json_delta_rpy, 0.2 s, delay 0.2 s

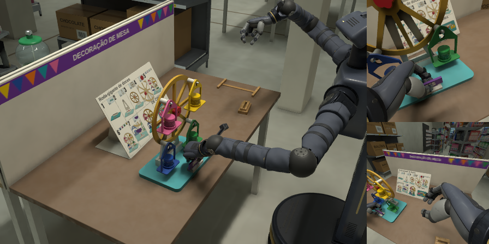R 511 -12 418, 9 61 -79, 99 2 13, 20, tips 15 29 124, 24 64 126, 6 64 125, -10 40 66, -21 39 59. L 540 436 55, 7 -35 -93, -99 6 -10, 5, tips 14 -37 124, 23 -57 125, 7 -57 125, -10 -43 56, -22 -42 51. Base. Camera 2 1584 1049, 39 -75 -54, -89 -47 0

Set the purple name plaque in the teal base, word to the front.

{"right": {"grip": 0.21}, "left": {"grip": 0.22, "index": {"index_x": 0.2, "index_y": 0.9, "index_z": 0.0}, "middle": {"middle_x": -0.1, "middle_y": 0.9, "middle_z": 0.0}, "ring": {"ring_x": 0.0, "ring_y": 0.2, "ring_z": 2.4}, "little": {"little_x": 1.0, "little_y": 0.5, "little_z": 2.6}}}
